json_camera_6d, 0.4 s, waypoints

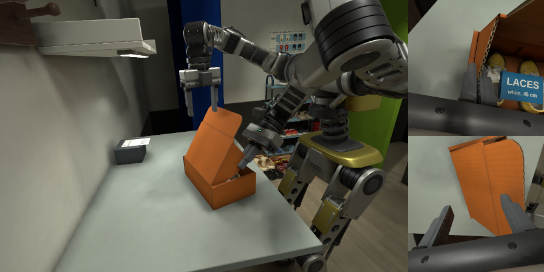R -4 -81 619, 7 93 37, 90 -22 38, 70. L 108 80 582, -62 78 -3, -41 -29 86, 2. Base. Camera 412, -7 -93 -36
{"right": {"position": [-0.004, -0.081, 0.619], "rotation": [-0.433, -0.304, 0.849, 0.899, -0.219, 0.380], "gripper": 0.070}, "left": {"position": [0.108, 0.080, 0.582], "rotation": [-0.667, -0.547, -0.506, -0.413, -0.294, 0.862], "gripper": 0.002}, "base": [0.000, 0.000, 0.000]}

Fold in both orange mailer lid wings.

{"right": {"position": [0.005, -0.071, 0.626], "rotation": [-0.456, -0.296, 0.840, 0.887, -0.225, 0.402], "gripper": 0.070}, "left": {"position": [0.108, 0.081, 0.582], "rotation": [-0.675, -0.538, -0.504, -0.413, -0.291, 0.863], "gripper": 0.014}, "base": [0.000, 0.000, 0.000]}
